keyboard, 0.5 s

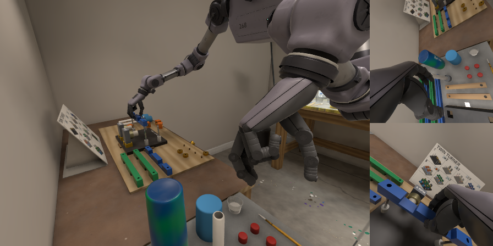R -302 293 1021, 0 100 -1, -85 0 -53, 18, tips 14 30 124, 22 63 125, 5 63 125, -12 42 57, -28 39 52. L 134 168 233, 16 93 -34, 86 -30 -41, 65, tips 15 -7 125, 24 -86 125, 5 -87 125, -11 -40 66, -27 -37 60. Base. Camera 466, -2 32 95, 100 5 0

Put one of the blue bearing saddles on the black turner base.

R> a1 f4 w1 x15
